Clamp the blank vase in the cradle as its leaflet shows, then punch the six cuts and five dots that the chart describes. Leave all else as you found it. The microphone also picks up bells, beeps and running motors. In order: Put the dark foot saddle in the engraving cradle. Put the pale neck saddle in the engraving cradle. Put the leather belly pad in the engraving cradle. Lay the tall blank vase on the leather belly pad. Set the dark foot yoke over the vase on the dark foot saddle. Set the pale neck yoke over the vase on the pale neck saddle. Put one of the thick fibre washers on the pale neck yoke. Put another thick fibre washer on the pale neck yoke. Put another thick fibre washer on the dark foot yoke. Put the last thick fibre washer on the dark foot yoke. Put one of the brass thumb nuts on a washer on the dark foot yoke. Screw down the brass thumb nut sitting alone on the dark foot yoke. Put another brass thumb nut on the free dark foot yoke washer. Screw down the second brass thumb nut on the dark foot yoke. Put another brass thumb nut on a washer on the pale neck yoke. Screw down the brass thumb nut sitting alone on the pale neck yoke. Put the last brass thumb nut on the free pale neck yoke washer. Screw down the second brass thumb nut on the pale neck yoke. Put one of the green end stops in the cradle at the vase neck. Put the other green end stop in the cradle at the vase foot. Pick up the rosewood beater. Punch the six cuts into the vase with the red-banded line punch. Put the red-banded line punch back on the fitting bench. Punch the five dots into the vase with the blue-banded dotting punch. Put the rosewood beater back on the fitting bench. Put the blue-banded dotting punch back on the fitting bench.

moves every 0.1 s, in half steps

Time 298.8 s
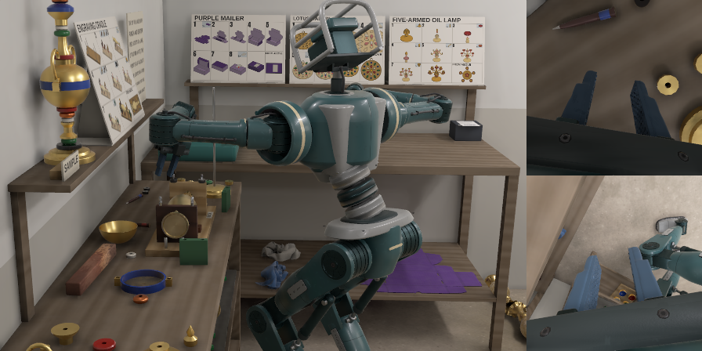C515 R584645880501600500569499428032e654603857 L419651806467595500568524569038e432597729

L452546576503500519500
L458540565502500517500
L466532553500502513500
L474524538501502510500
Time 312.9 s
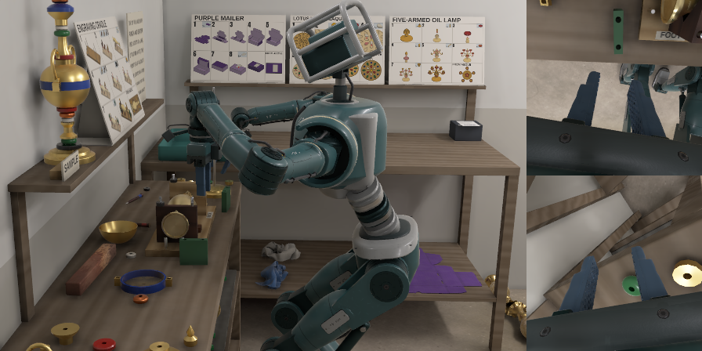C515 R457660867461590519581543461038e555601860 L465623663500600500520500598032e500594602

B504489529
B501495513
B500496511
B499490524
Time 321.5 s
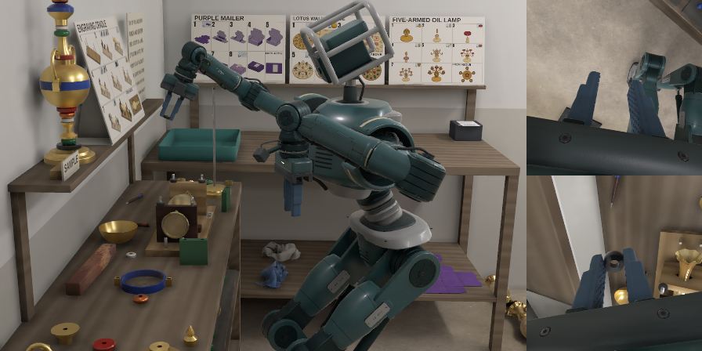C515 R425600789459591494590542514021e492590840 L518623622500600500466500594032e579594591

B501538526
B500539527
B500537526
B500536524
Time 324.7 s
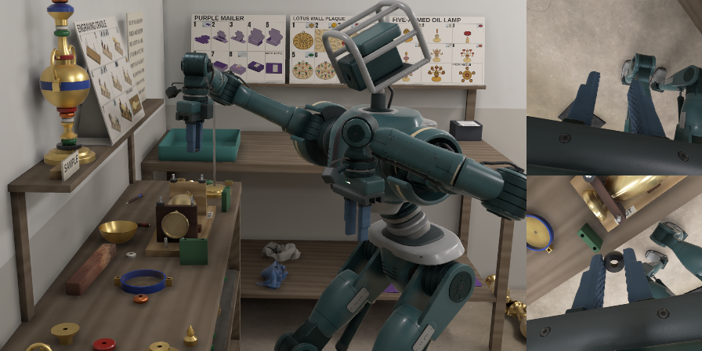C515 R457605687497600497539504592021e472573760 L548623585500600500452500588032e615594562

R518586469506478492500
R510598487505486496500
R503592497502494499500
R503578500500496500500
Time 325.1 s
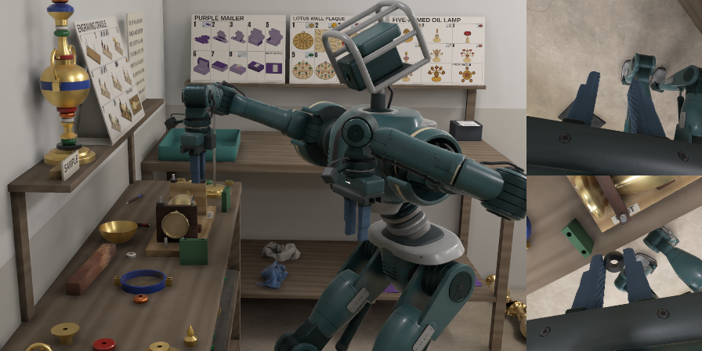C515 R459624684500600499530500595021e469580758 L548623585500600500452500588032e615594562

R500554500
R500534500502498499500
R500514500
hold
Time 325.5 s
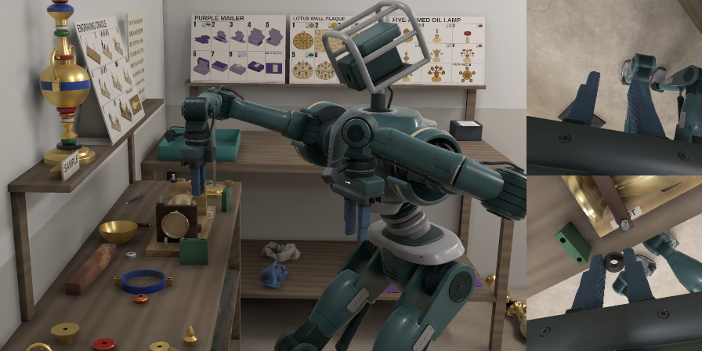C515 R459630684501600500529500596021e468583758 L548623585500600500452500588032e615594562

R500500500
hold
R497500503
R490500513500500503500
R482502526
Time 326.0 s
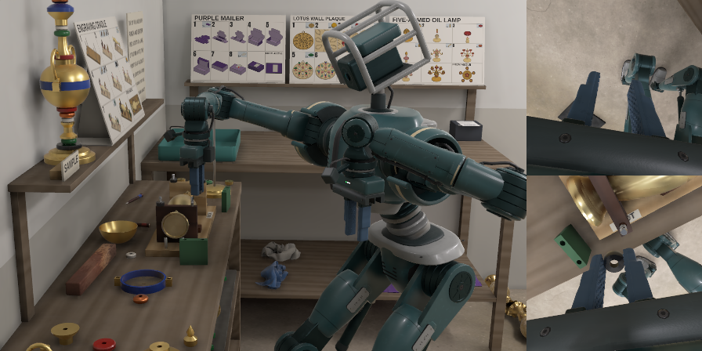C515 R458630686500600500529500596021e468583759 L548623585500600500452500588032e615594562

R478504530
R479508528
R486512517
R495516507
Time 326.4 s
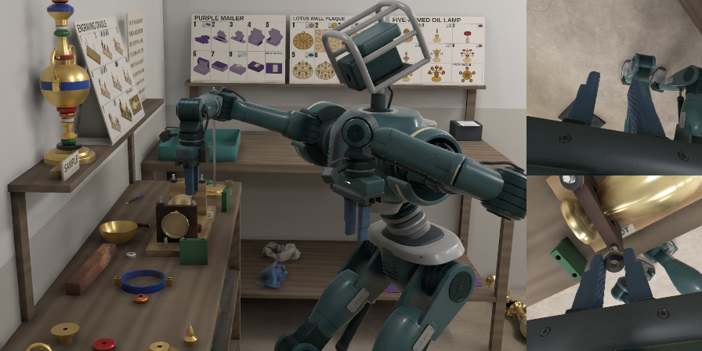C515 R454632691499600500529500596021e469585764 L548623585500600500452500588032e615594562

R498516501
R500514500
R500512500e501496502
R500512500
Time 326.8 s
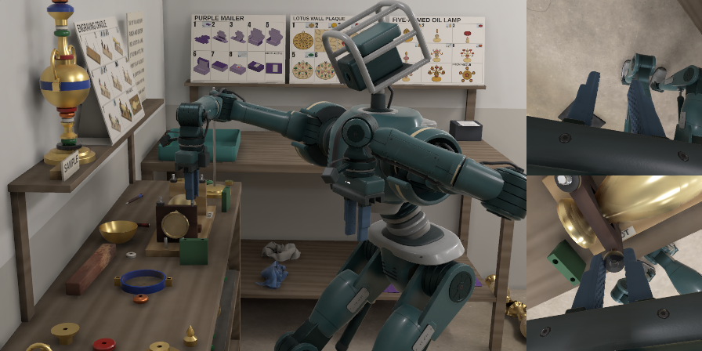C515 R454635691499600500529500596021e469586764 L548623585500600500452500588032e615594562

hold
hold
hold
R500506500
R500514500
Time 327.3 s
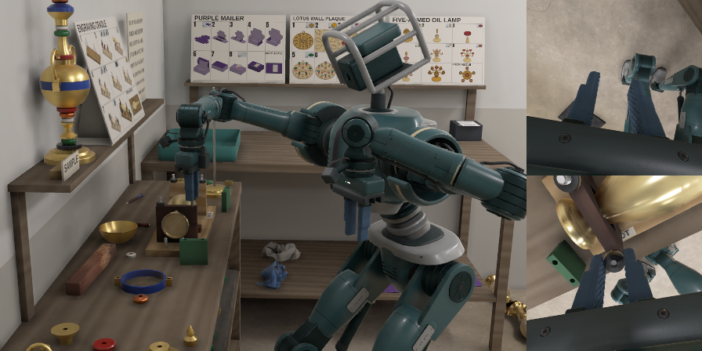C515 R454636691499600500529500596021e469586764 L548623585500600500452500588032e615594562

R500518500
R502518499497502500500
R502518499
R500516500
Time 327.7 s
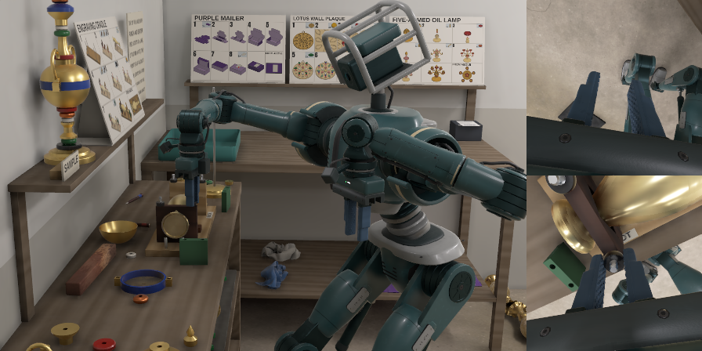C515 R454640691499600499530501595021e469588765 L548623585500600500452500588032e615594562

R500510500
hold
hold
R500506500502500499514
R500500500502500499511
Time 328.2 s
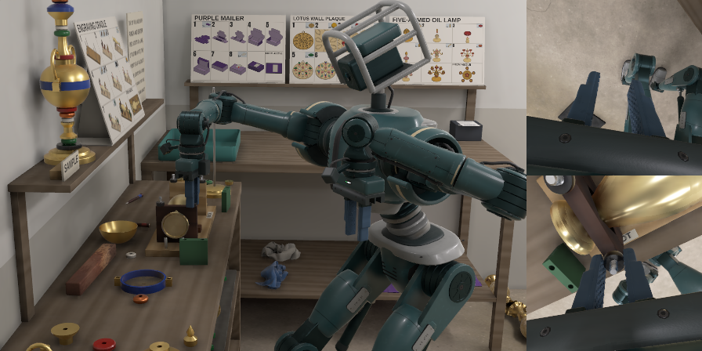C515 R454640691499600499530501595023e469588765 L548623585500600500452500588032e615594562

R500484500
R500462500498498501513
R500446500498496501500
R500444500500494500500
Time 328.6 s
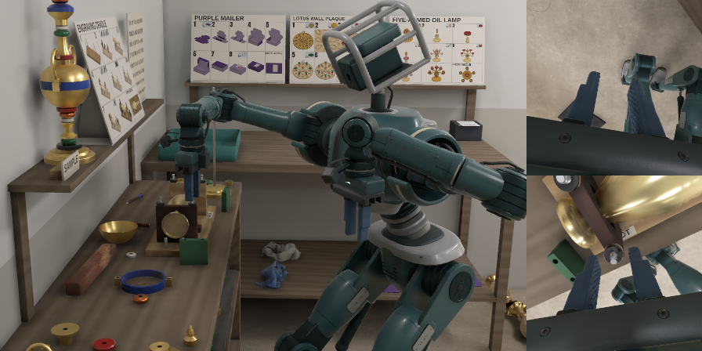C515 R454634691499600499529501596032e470586765 L548623585500600500452500588032e615594562

R499460498500492500500
R500480500502490499500
hold
R500498500500498500500
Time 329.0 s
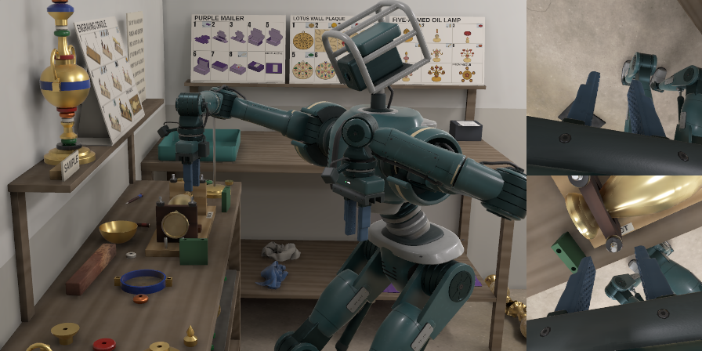C515 R454628691500600499523501597045e470584764 L548623585500600500452500588032e615594562

hold
hold
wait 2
B504501495
B514506482
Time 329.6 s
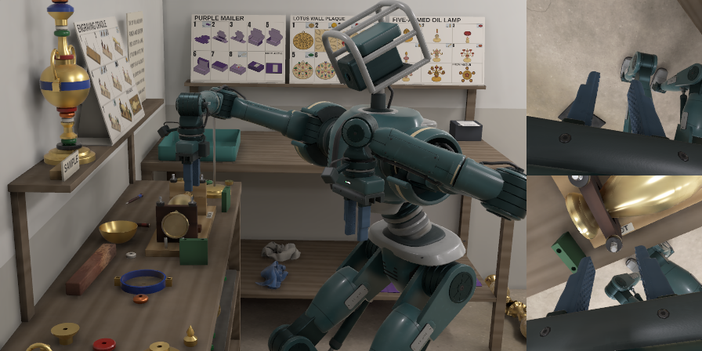C515 R454628691500600499524501597045e470584764 L547623585500600500452500588032e614594562

B528512464
R497502497 B541517447
B548519439
B549520438
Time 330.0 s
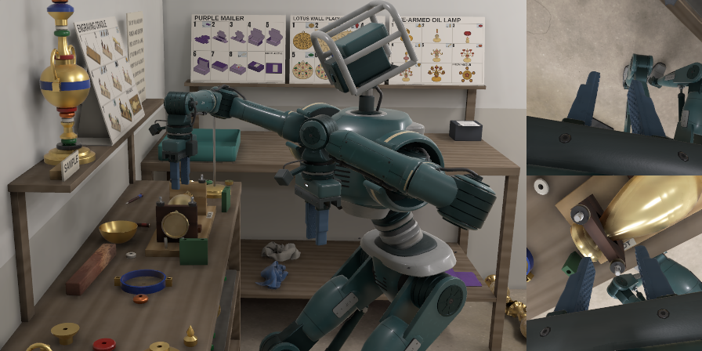C515 R444628695499600499537501593045e470584766 L522623578500600500465500594032e585594546

B542517446
B530512460
B516506479
hold
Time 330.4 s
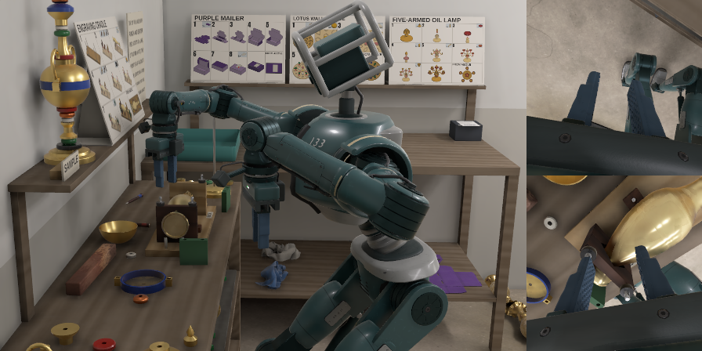C515 R436628700500600499548501588045e470584767 L499623574501600500476500597032e558594535

hold
hold
hold
hold
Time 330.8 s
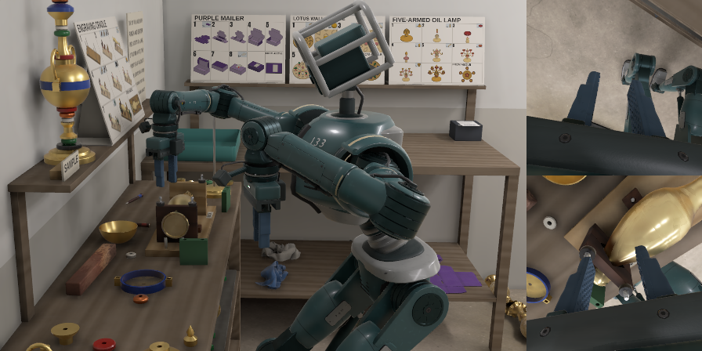C515 R436628700500600499547501588045e470584767 L500623575500600500476500597032e559594536

hold
R501500520500494500500
R504500544500486500500
R506500571500478500500
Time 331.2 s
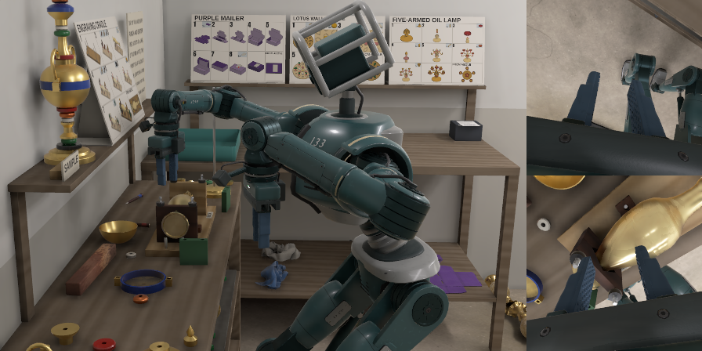C515 R437628706500600499541501591045e472585770 L500623574500600500476500597032e559594536

R509500590500472500500
R508500604500468500500
R510500613502466499500
R509500614502466499500
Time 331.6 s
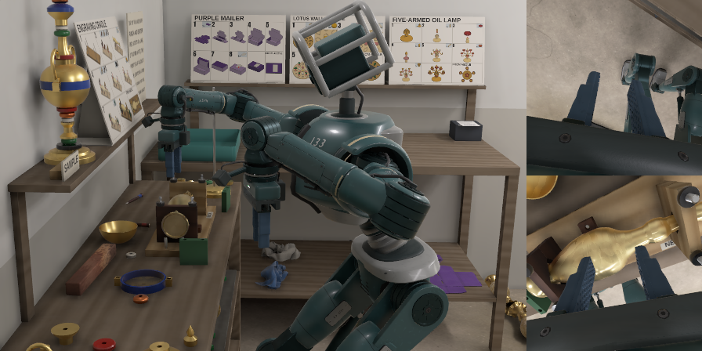C515 R438628728500600499519501598045e483589784 L500623574500600500476500597032e559594536

R510500616500464500500
R509500614500464500500
R509500614502464499500
R509498614502464499500
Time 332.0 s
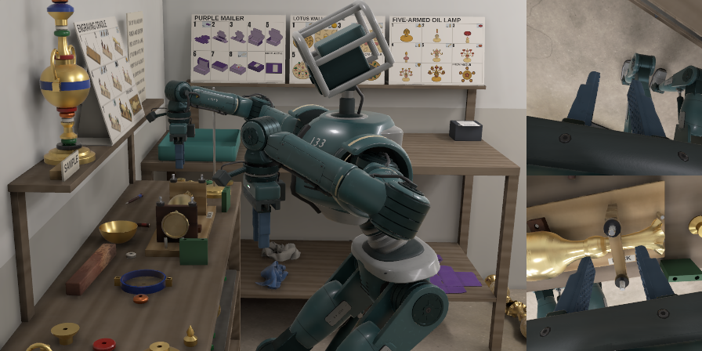C515 R440628752500600499494501600045e497595793 L500623574500600500476500597032e559594536

R510500616500464500500
R511500617501464502500
R510500616503464500500
R509500614502464499500
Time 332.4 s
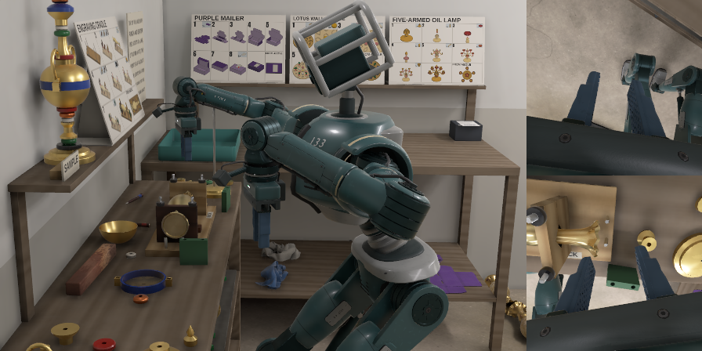C515 R442628777500600499469501595045e508599798 L500623574500600500476500597032e559594536

R510500616500464500500
R509500614501464502500
R506504614503464500500
R492522604502466499500
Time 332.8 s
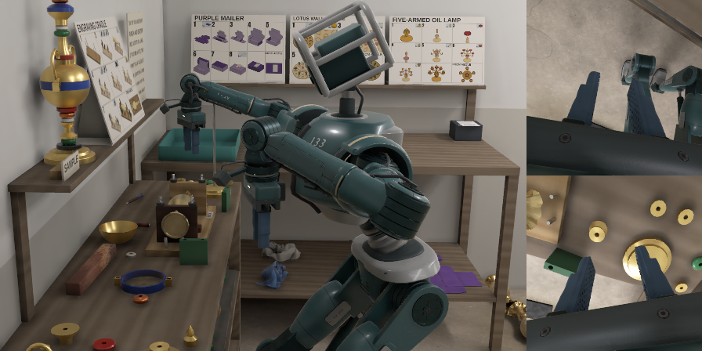C515 R444629800500600499446501584045e514600799 L500623574500600500476500597032e559594536

R476546592500468500500
R456570562501474502500
R444586533503482500500
R444582509503490500500
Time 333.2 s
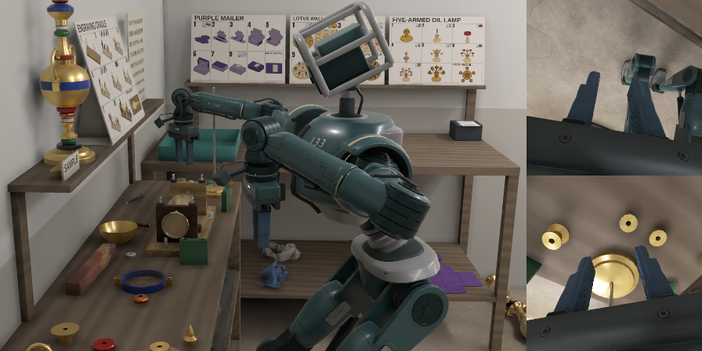C515 R435643812501600500433501574045e508599798 L500623574500600500476500597032e559594536

R453570501501494502500
R465550499
R477534498501498502500e481494493 Le501500502
R487516498
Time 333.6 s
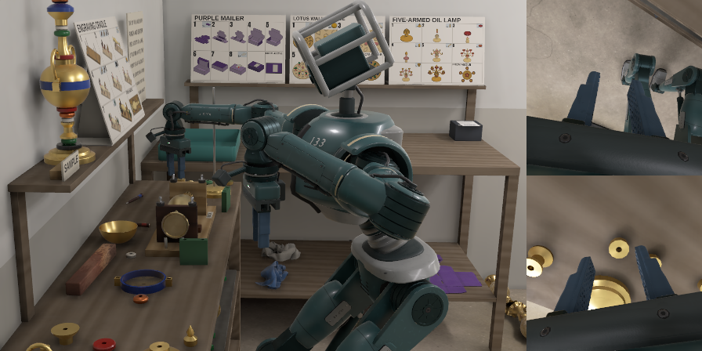C515 R429653812501600500431500573045e502599796 L500623574500600500476500597032e559594536

hold
hold
hold
R505514506
R510530512498498501500
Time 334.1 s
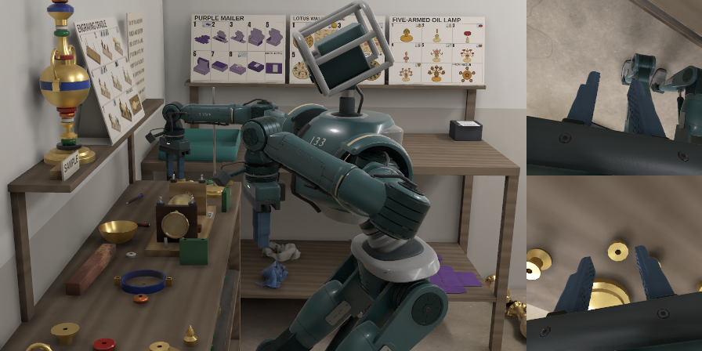C515 R428654812500600500431500573045e502599796 L500623574500600500476500597032e559594536

R517546517
R516552515
R512554511
R504546505
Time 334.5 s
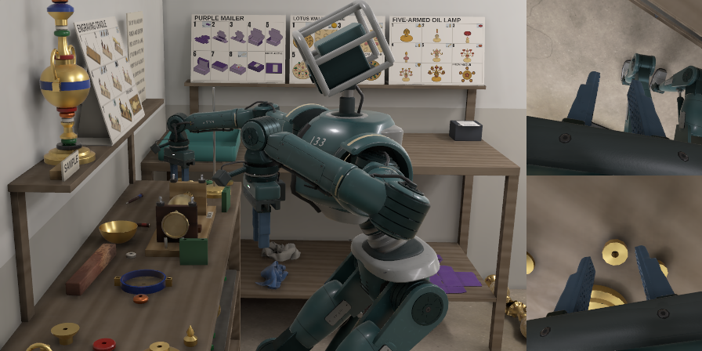C515 R431664815500600500431500572045e504600796 L500623574500600500476500597032e559594536

R500538500
R499528498
R500514500
hold
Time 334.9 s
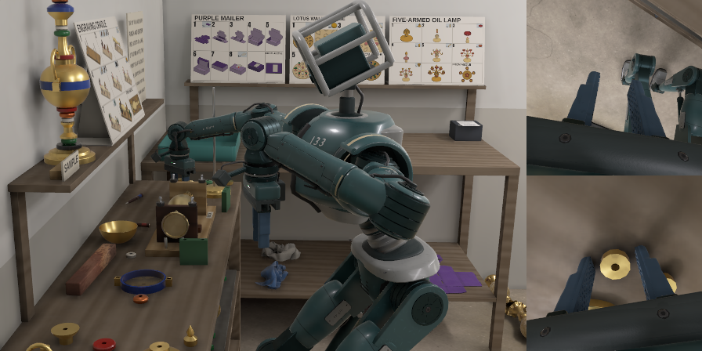C515 R431670815500600500431500572045e503601796 L500623574500600500476500597032e559594536

hold
R500500500500500500460
R500500500500500500460
R500500500500500500460
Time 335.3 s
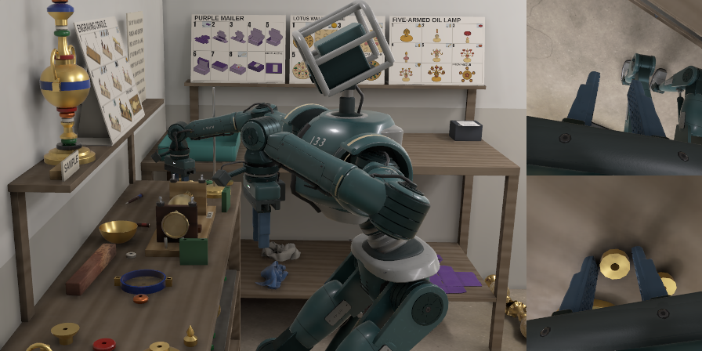C515 R431670815500600500431500572034e503601796 L500623574500600500476500597032e559594536

R500500500500500500466
hold
hold
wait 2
R500482500
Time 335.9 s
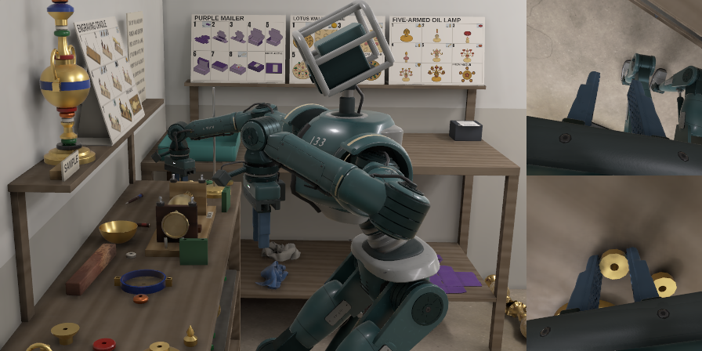C515 R431670815500600500431500572028e503601796 L500623574500600500476500597032e559594536

R501460502
R501442502
R502436496502500499500
R505428475502494499500
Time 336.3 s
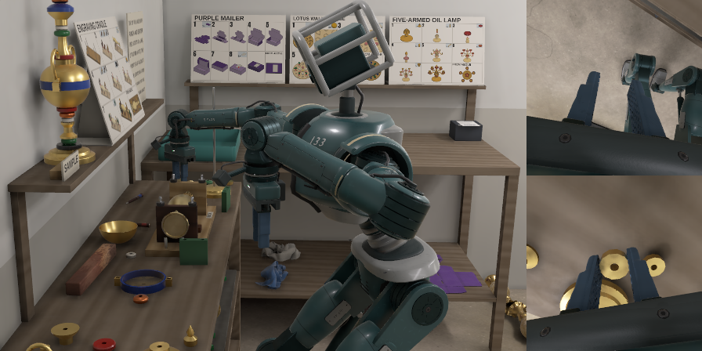C515 R432658815500600500430500572028e505600797 L500623574500600500476500597032e559594536

R512426453502486499500
R521434426500476500500
R525450407499470498500
R528458397499466498500e521506506
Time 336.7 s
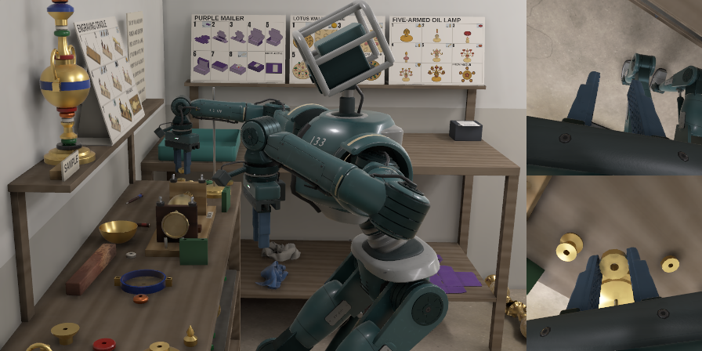C515 R436645799500600501419499558028e510600799 L500623574500600500476500597032e559594536

R528460394499466498500e514506504
R531458394499466498500e505504503
R529458393499466498500
R528460394499466498500
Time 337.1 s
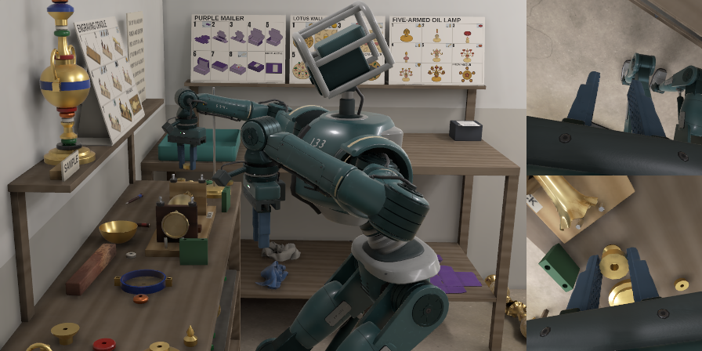C515 R442637777499600501407499537028e512600799 L500623574500600500476500597032e558594536

R526460393496466498500
R519464391497464497500
R510470389499464498500e449480481
R496480385499464498500e437470475 Le504496502
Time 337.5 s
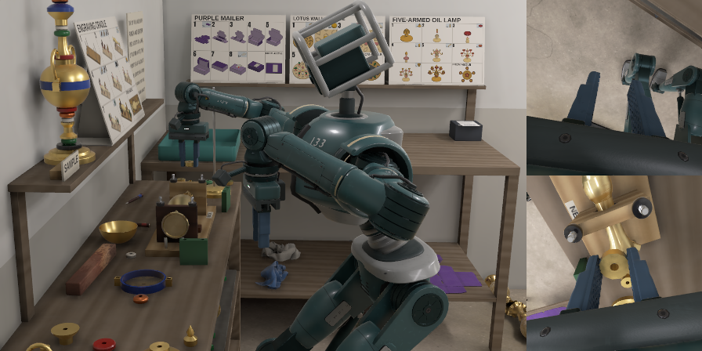C515 R446629754500600501401499512028e505598797 L500623574500600500476500597032e558594536

R486488385499466498500e429466466
R475494385499466498500
R470500386499466498500
R466502387498466501500
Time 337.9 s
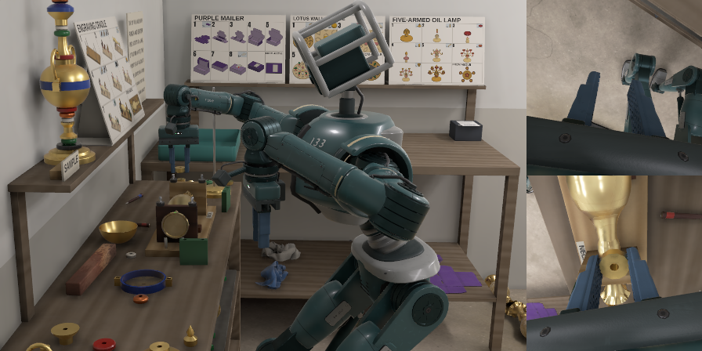C515 R441629731501600501401501487028e489591788 L500623574500600500476500597032e558594536

R466502390498466501500
R463500389498466501500
R465502392497468500500e433480426
R470502404498470501500e444482429
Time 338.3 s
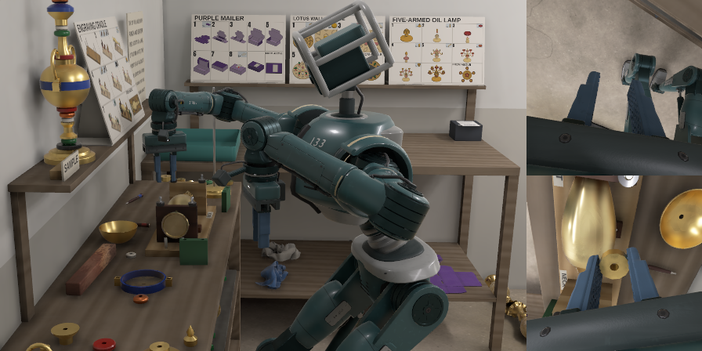C515 R434629708500600500407501464028e473587773 L500623574500600500476500597032e558594536

R475502422500476500500e456486437
R481500445500484500500
R489500462500488500500
R496500483498494501500
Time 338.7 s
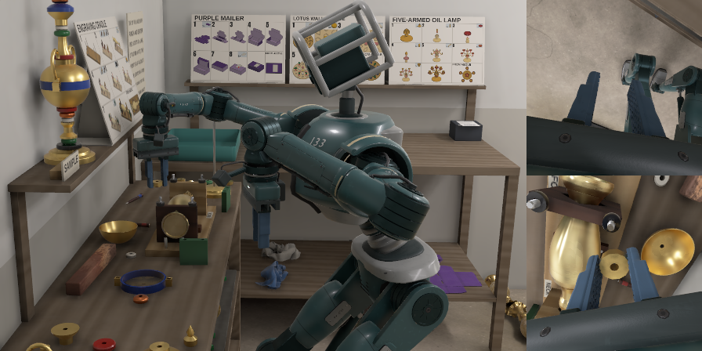C515 R430629697500600501412501453028e466585762 L500623574500600500476500597032e559594536

hold
hold
hold
R507502486
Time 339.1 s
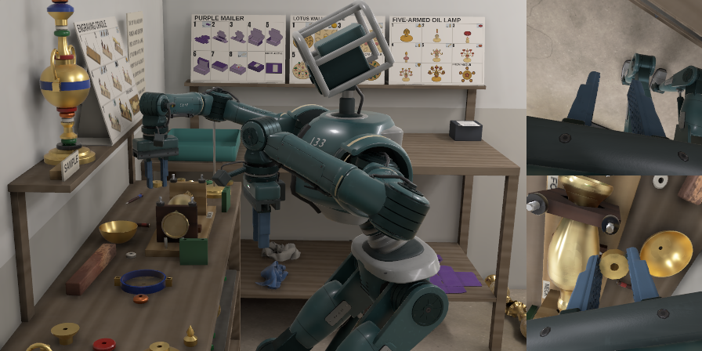C515 R430629697500600500412500453028e466585762 L500623574500600500476500597032e559594536

R513506473
R515510469
R512512477
R505516488
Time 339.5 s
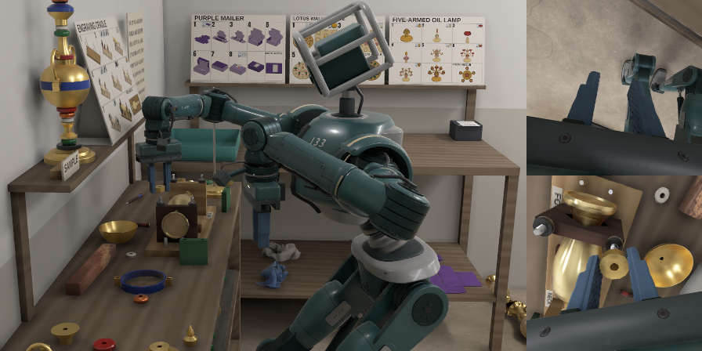C515 R433631691500600500412500453028e464585759 L500623574500600500476500597032e559594536

R502518496
R500516500
R500514500
R500512500
